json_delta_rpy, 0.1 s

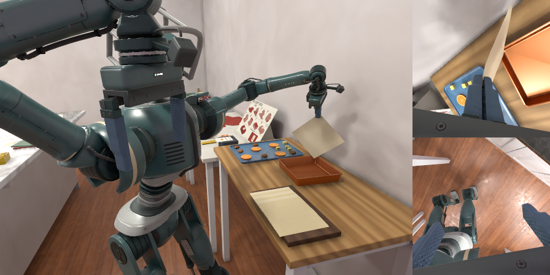R 294 -295 432, 0 0 -100, 0 -100 0, 110. L 406 646 264, 4 41 -91, -11 -91 -41, 2. Base. Camera 546 -541 563, -51 79 -33, 85 52 -5

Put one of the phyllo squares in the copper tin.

{"left": {"position": {"x": -1.6, "y": -13.9, "z": -14.8}, "rotation": {"roll": 0.7, "pitch": -0.1, "yaw": 0.0}, "grip": 0.03}}
